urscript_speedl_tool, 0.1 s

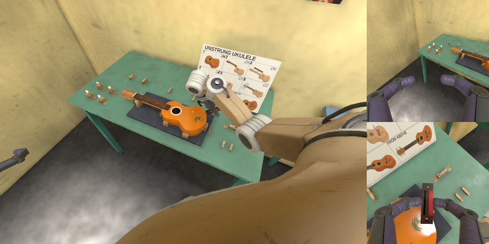R 151 561 474, 43 88 18, 38 0 -92, 18, tips 0 -18 130, 0 16 131. L -500 398 180, -20 47 86, 97 0 22, 47, tips 0 32 130, 0 -31 131. Base. Head -28 54. Camera 686, 0 81 59, 100 0 0

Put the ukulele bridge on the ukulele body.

speedl(in_tool([0.000, -0.008, 0.005, 0.00, 0.00, 0.00]), a=5) # right
rq_move(250) # right
set_thumb([0.000, 0.000, 0.000]) # right
set_index([0.000, 0.000, 0.000]) # right
speedl(in_tool([0.002, 0.001, 0.010, 0.00, 0.00, 0.00]), a=5) # left
rq_move(159) # left
set_thumb([0.000, 0.000, 0.000]) # left
set_index([0.000, 0.000, 0.000]) # left
set_base([-0.113, -0.017, 0.31])
set_head([0.00, 0.00])
